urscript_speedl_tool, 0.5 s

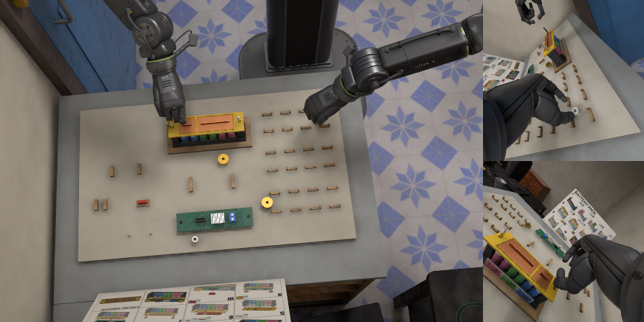R -201 1222 525, 5 97 -24, 22 -25 -94, 6, tips 14 26 90, 15 53 92, 6 37 62, -8 34 55, -18 33 50. L 109 1305 561, 0 100 0, 94 0 33, 12, tips 12 -22 105, 13 -57 106, 5 -37 62, -8 -34 55, -18 -33 50. Base. Camera 1364, -5 95 32, 100 6 0

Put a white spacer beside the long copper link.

speedl(in_tool([0.000, 0.000, 0.000, 0.00, 0.00, 0.00]), a=5) # right
rq_move(236) # right
set_thumb([0.000, 0.000, 0.000]) # right
set_index([0.000, 0.000, 0.000]) # right
set_middle([0.000, 0.000, 0.000]) # right
set_ring([0.000, 0.000, 0.000]) # right
set_little([0.000, 0.000, 0.000]) # right
speedl(in_tool([-0.002, 0.004, -0.001, 0.00, 0.00, 0.00]), a=5) # left
rq_move(216) # left
set_thumb([0.000, 0.000, 0.000]) # left
set_index([0.000, 0.000, 0.000]) # left
set_middle([0.000, 0.000, 0.000]) # left
set_ring([0.000, 0.000, 0.000]) # left
set_little([0.000, 0.000, 0.000]) # left
set_base([0.000, 0.000, 0.000])
